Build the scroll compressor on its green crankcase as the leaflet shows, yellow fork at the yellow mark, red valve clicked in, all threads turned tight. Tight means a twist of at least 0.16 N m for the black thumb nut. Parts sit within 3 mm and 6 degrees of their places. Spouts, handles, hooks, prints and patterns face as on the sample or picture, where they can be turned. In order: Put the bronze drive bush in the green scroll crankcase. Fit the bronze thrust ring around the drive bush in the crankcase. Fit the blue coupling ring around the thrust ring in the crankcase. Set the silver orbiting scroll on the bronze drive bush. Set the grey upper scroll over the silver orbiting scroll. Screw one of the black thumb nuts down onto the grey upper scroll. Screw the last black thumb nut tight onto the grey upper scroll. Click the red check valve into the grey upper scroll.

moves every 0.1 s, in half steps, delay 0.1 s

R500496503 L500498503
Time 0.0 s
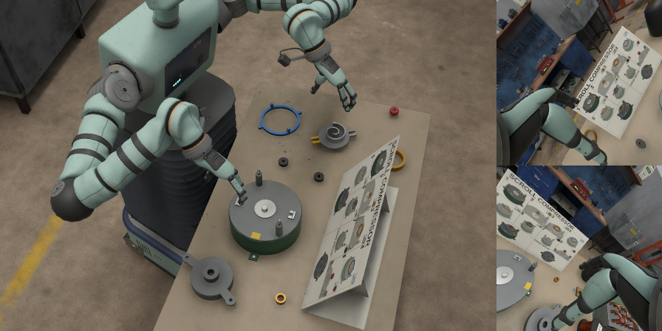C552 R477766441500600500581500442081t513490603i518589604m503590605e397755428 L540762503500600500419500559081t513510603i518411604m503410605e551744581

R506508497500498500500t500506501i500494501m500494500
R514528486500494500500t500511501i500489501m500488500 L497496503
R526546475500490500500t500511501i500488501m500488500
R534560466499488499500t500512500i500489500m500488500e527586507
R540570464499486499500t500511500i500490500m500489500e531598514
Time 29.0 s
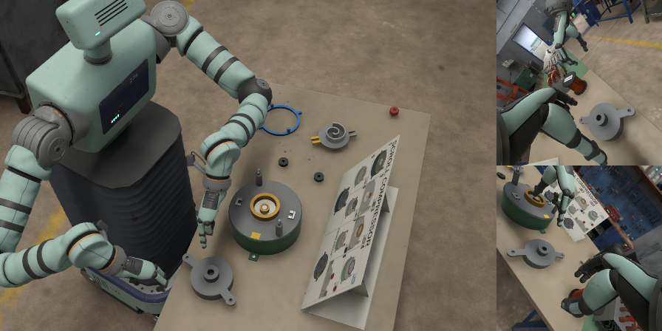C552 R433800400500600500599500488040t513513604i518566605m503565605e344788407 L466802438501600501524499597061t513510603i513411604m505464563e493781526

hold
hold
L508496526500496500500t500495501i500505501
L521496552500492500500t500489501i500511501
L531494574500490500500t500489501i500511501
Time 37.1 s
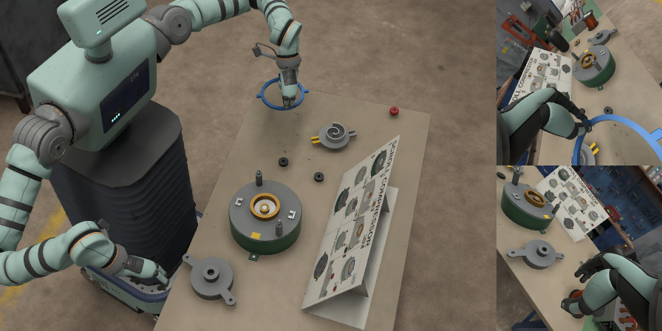C552 R433800401500600500599500488040t513513604i518566605m503565605e345788407 L514794529497599515483485597000t513470605i515455606m505462552e497766614

L475490401497514500500e546520401
L475494401497514500500e538520398
L474496402499514499500e529518396
L477498402499514499500e522516394
L477498402497514500500e515512395
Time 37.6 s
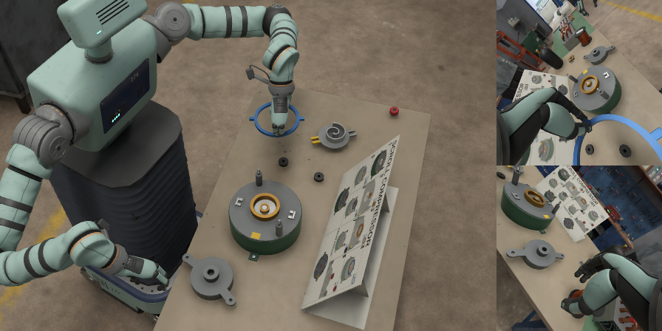C552 R433800401500600500599500488040t513513604i518566605m503565605e345788407 L507792501500599516497484599000t513470605i515455606m505462552e509771586

L477496402497514500500e506508395
L475496401499514499500e498506395
L477502402499514499500
L475508404497514500500
L477520408497516500500
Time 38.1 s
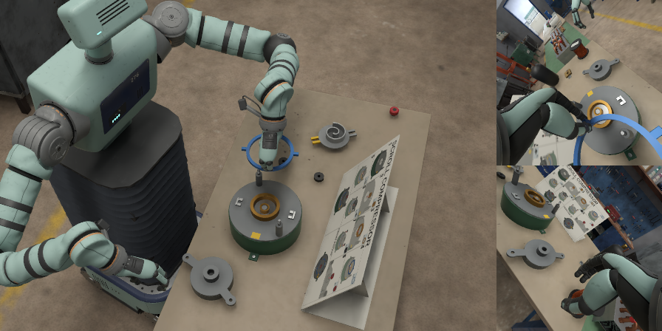C552 R433800401500600500599500488040t513513604i518566605m503565605e344788407 L500792473502599516511484598000t513470605i515455606m505462552e509772557

L479532414499516499500
L484548432499516499500
L489560455499516501500
L495554477499510501500
L500542494497506500500
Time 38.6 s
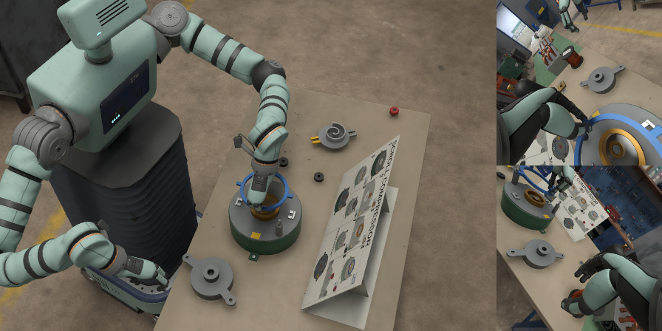C552 R433800401500600500599500488040t513513604i518566605m503565605e345788407 L494803452504599517526483595000t513470605i515455606m505462552e501776537

L500522503
hold
L500498503
hold
hold
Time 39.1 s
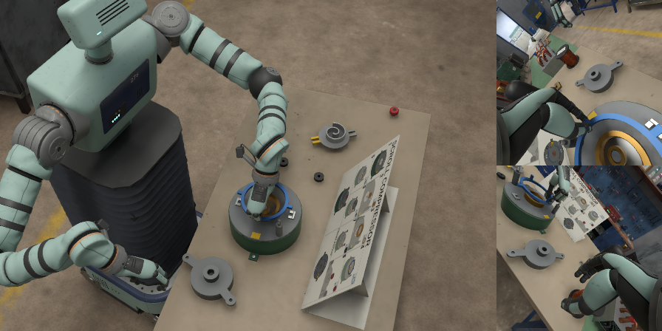C552 R433800401500600500599500488040t513513604i518566605m503565605e344788407 L494810451505599515529484594000t513470605i515455606m505462552e500780536

hold
hold
L500496506
hold
hold
